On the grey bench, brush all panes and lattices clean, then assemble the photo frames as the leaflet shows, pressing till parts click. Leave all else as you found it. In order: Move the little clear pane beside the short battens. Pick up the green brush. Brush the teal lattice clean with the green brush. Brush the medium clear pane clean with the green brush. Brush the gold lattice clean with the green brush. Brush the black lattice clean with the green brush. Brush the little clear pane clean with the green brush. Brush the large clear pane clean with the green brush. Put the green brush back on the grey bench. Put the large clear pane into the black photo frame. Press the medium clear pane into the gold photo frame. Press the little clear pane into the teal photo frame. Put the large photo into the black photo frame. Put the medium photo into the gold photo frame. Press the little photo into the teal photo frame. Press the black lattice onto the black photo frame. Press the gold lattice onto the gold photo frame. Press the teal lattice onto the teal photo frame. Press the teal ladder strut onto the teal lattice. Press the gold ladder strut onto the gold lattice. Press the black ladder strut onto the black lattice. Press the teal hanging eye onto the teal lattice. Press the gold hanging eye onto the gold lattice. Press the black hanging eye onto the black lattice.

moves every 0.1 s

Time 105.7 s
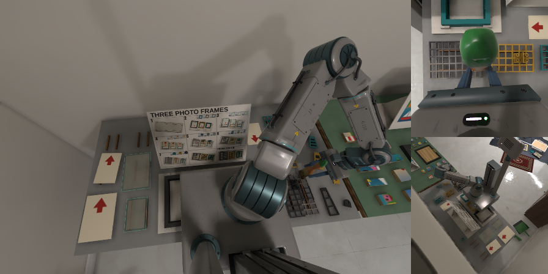C561 R607677304452588498484493598035e581574349 E494562

R505499450
R505500451
R505500450
R505501450
R504503457e525511479
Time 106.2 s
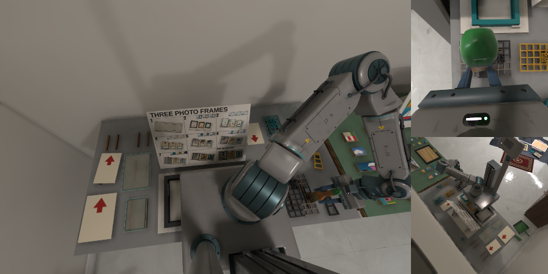C561 R610677279452588499484492598035e595576337 E494562

R501506486
R498508517
R496505537
R496502541
R496501543
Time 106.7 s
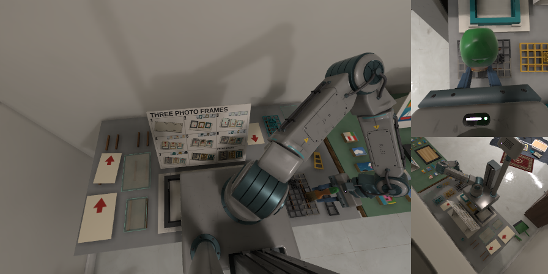C561 R610679285451587498484493598035e592577341 E494562

R496501543
R495501543
R495501542
R496498541
R497495534
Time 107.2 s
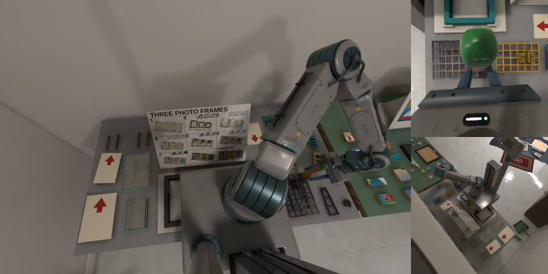C561 R607679304451587498484493598035e580575350 E494562

R500493503e495497502
R503494471
R505496453
R505498450
R505499450
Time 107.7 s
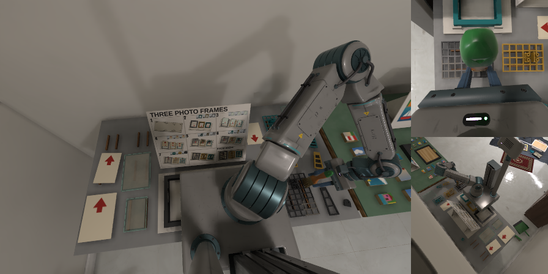C561 R608677295452587499484492598035e586574345 E494562

R505500454
R503500470
hold
hold
hold
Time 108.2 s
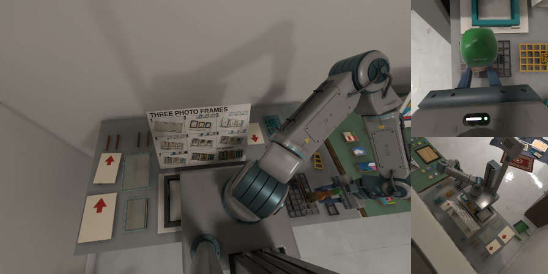C561 R610677282452588499484493598035e594575339 E494562

R502502480
R503504466
R502507484
R499507517
R496505538e479502524
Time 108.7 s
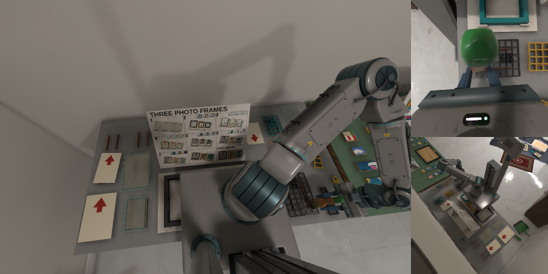C561 R610679277452587499484492598035e597577337 E494562

R495502542
R496501541
R496501542
R495501543
R495500543
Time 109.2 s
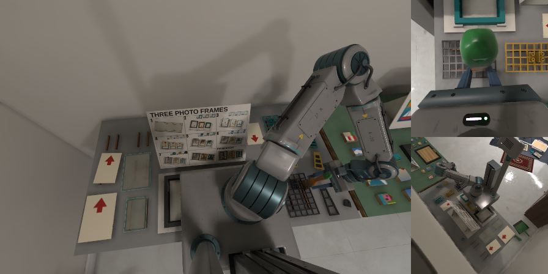C561 R608679298451587498484493598035e585576347 E494562

R496498541
R497494533
R500493503
R503494471
R505497452
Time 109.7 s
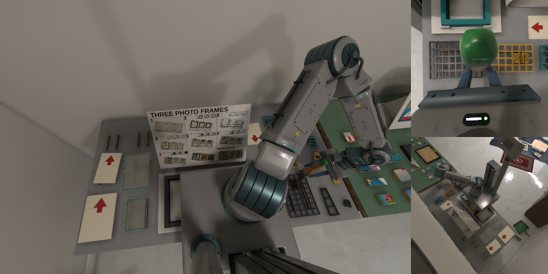C561 R607677305452588498484493598035e581573348 E494562

R505498449e527505483
R505499451
R505500451
R505502451
R504504456
